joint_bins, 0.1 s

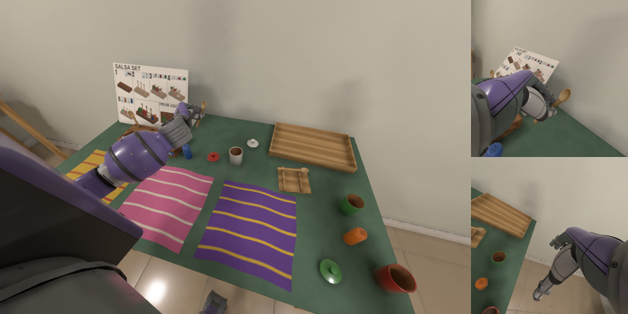R joints 84 75 -42 116 -109 83 -144, 477 -329 312, 0 0 -100, 100 0 0, 96, tips 15 -12 123, 21 106 124, 4 106 125, -13 107 122. L joints 23 50 -7 112 -11 -60 120, 555 424 186, 82 -7 -57, -26 -93 -26, 5, tips 16 -35 124, 24 -55 126, 7 -55 125, -10 -43 56. Torso joints 472. Base. Head 28 48. Camera 135 37 540, 59 31 -74, 47 -88 0

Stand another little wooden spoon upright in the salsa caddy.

128 128 128 128 128 128 128 255 128 128 128 128 128 128 128 128 128 128 128 128 118 127 138 122 120 140 142 0 128 128 128 128 128 128 128 128 128 128 128 128 128 128 128 128 128 128
